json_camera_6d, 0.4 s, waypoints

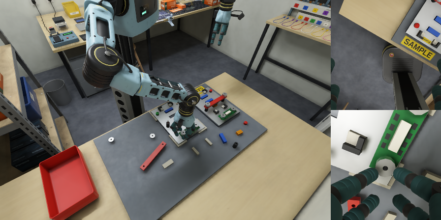R 77 104 757, -4 72 70, 87 37 -34, 16, tips 18 -16 131, 19 16 131, -19 16 131, -19 -16 131. L 286 -391 882, 1 66 75, -42 68 -60, 112, tips 19 66 131, 19 -66 131, -19 -66 131, -19 66 131. Base. Camera 716, -1 -66 -75
{"right": {"position": [0.077, 0.104, 0.757], "rotation": [0.498, -0.590, 0.635, 0.866, 0.370, -0.336], "gripper": 0.016, "thumb": [0.018, -0.016, 0.131], "index": [0.019, 0.016, 0.131], "middle": [-0.019, 0.016, 0.131], "ring": [-0.019, -0.016, 0.131]}, "left": {"position": [0.286, -0.391, 0.882], "rotation": [0.907, 0.311, -0.283, -0.421, 0.680, -0.600], "gripper": 0.112, "thumb": [0.019, 0.066, 0.131], "index": [0.019, -0.066, 0.131], "middle": [-0.019, -0.066, 0.131], "ring": [-0.019, 0.066, 0.131]}, "base": [0.000, 0.000, 0.000]}

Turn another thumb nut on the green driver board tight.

{"right": {"position": [0.095, 0.104, 0.757], "rotation": [-0.539, -0.567, 0.623, 0.841, -0.406, 0.357], "gripper": 0.016, "thumb": [0.018, -0.016, 0.131], "index": [0.019, 0.016, 0.131], "middle": [-0.019, 0.016, 0.131], "ring": [-0.019, -0.016, 0.131]}, "left": {"position": [0.286, -0.391, 0.882], "rotation": [0.907, 0.312, -0.283, -0.421, 0.680, -0.600], "gripper": 0.112, "thumb": [0.019, 0.066, 0.131], "index": [0.019, -0.066, 0.131], "middle": [-0.019, -0.066, 0.131], "ring": [-0.019, 0.066, 0.131]}, "base": [0.000, 0.000, 0.000]}
